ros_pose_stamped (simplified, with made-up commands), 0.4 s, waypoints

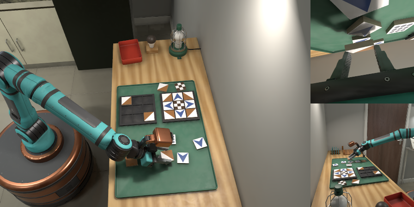R 852 -311 920, 81 14 -57, -17 99 0, 49. Camera 843 -811 1935, -3 61 -80, 100 1 -3
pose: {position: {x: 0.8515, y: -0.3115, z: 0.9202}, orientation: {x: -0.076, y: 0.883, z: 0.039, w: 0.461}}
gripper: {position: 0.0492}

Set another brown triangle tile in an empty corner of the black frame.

pose: {position: {x: 0.7328, y: -0.1818, z: 0.9256}, orientation: {x: -0.052, y: 0.886, z: 0.026, w: 0.460}}
gripper: {position: 0.0432}
